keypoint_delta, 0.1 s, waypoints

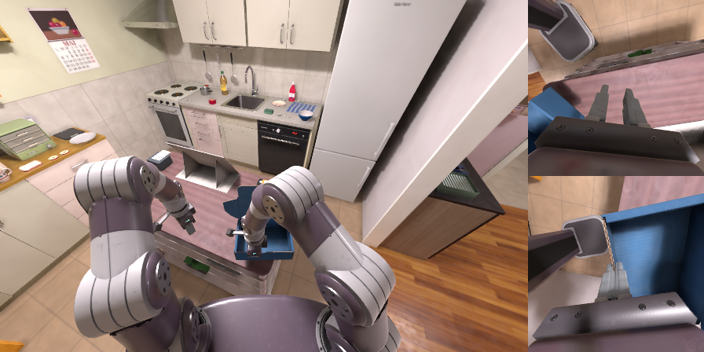R -34 708 299, -1 100 -1, -1 1 100, 2. L -305 649 375, -1 100 -1, -72 0 70, 28. Base. Camera 1753, 0 69 73, 100 0 0

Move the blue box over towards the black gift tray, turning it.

R500500500499500507498500498 L499501501500499500500499500 B524408637
